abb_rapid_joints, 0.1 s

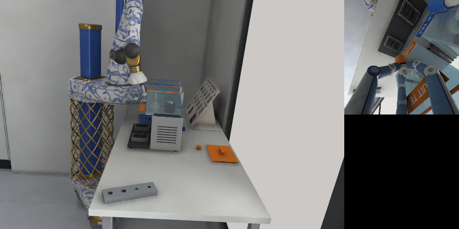R joints 8 17 -36 133 40 37 -106, 350 -178 964, 19 14 -97, 85 48 23, 19, tips 0 -12 146, 16 11 147, -17 11 147. Torso joints 582. Base. Camera 1074 -1298 1349, -41 85 -32, 88 46 9
MoveAbsJ [8.0,16.8,-36.4,133.2,40.0,37.5,-105.8], vmax, fine, tool0;
g_MoveTo 18.6;
Set_thumb [0.0,-12.5,145.9];
Set_index [16.1,10.7,146.7];
Set_middle [-17.0,10.7,146.8];
Set_torso [582.1];
Set_base [0.0,0.0,0.0];

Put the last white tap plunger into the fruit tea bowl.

MoveAbsJ [8.1,16.8,-36.5,133.3,39.9,37.5,-105.8], vmax, fine, tool0;
g_MoveTo 17.5;
Set_thumb [0.0,-13.5,145.9];
Set_index [16.7,10.2,146.7];
Set_middle [-17.1,10.8,146.8];
Set_base [-0.1,-0.2,0.0];
